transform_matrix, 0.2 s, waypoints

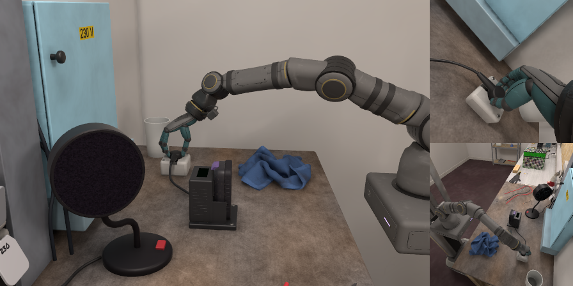R 699 -79 57, 2 6 -100, 99 12 3, 25, tips 12 21 104, 18 58 105, 3 58 105. Camera 506 999 447, 7 -95 -31, -100 -8 1
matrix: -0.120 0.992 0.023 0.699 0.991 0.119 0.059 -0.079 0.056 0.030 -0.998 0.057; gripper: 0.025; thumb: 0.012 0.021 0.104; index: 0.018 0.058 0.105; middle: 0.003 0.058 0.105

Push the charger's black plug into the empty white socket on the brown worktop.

matrix: -0.121 0.993 0.019 0.699 0.991 0.119 0.060 -0.079 0.057 0.026 -0.998 0.057; gripper: 0.017; thumb: 0.012 0.020 0.104; index: 0.017 0.059 0.105; middle: 0.003 0.059 0.105
